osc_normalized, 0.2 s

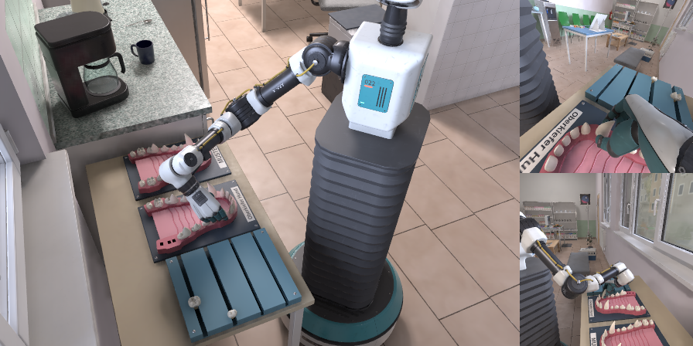R 356 -361 25, -36 25 -90, 53 85 2, 11, tips 16 28 125, 16 62 125, 7 45 62, -10 43 56, -22 42 51. Base. Camera 1180 159 1145, -65 -31 -69, -42 91 0

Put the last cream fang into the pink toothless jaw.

[0.003, 0.002, 0.110, 0.000, 0.000, 0.000, 0.71, 0.000, 0.000, 0.000, 0.000, 0.000, 0.000, 0.000, 0.000, 0.000, 0.000, 0.000, 0.000, 0.000, 0.000, 0.000, 0.000, 0.000, 0.000]
